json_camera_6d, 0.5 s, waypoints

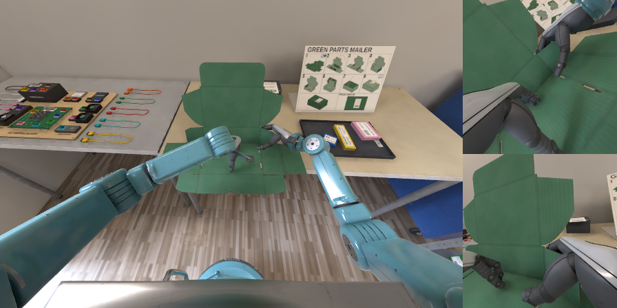R 115 -59 652, -79 31 53, 0 -86 52, 61, tips 15 8 125, 21 84 126, 4 85 125. L 13 14 625, 3 63 78, -21 76 -61, 96, tips 15 12 123, 21 -101 126, 4 -104 125. Base. Head 0 52. Camera 1317, 0 -62 -79
{"right": {"position": [0.115, -0.059, 0.652], "rotation": [-0.612, -0.412, -0.675, 0.005, -0.855, 0.518], "gripper": 0.061, "thumb": [0.015, 0.008, 0.125], "index": [0.021, 0.084, 0.126], "middle": [0.004, 0.085, 0.125]}, "left": {"position": [0.013, 0.014, 0.625], "rotation": [0.978, 0.144, -0.152, -0.208, 0.765, -0.610], "gripper": 0.096, "thumb": [0.015, 0.012, 0.123], "index": [0.021, -0.101, 0.126], "middle": [0.004, -0.104, 0.125]}, "base": [0.000, 0.000, 0.000], "head": [0.001, 0.905]}

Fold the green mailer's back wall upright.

{"right": {"position": [0.114, -0.057, 0.653], "rotation": [-0.614, -0.411, -0.675, 0.000, -0.854, 0.520], "gripper": 0.060, "thumb": [0.015, 0.008, 0.125], "index": [0.021, 0.081, 0.126], "middle": [0.004, 0.085, 0.125]}, "left": {"position": [0.011, 0.021, 0.632], "rotation": [0.977, 0.142, -0.158, -0.211, 0.733, -0.646], "gripper": 0.096, "thumb": [0.016, 0.012, 0.123], "index": [0.021, -0.105, 0.124], "middle": [0.006, -0.112, 0.125]}, "base": [0.000, 0.000, 0.000], "head": [-0.002, 0.905]}
